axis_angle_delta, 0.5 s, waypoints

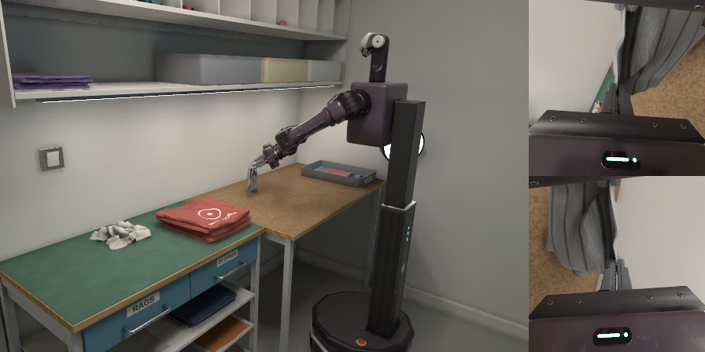R 701 27 983, 70 49 -51, 42 30 86, 2. L 636 120 984, 70 50 -51, -42 -29 -86, 3. Base. Camera -608 1735 1517, 57 -78 -28, -80 -60 3

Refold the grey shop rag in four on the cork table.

right position: -12.0 -8.5 -13.5; rotation: -0.58 0.82 -0.02 19.2; gripper: 0.2
left position: -11.9 -8.4 -13.6; rotation: -0.57 0.82 0.01 19.4; gripper: 0.3
base: 0.0 0.0 0.0
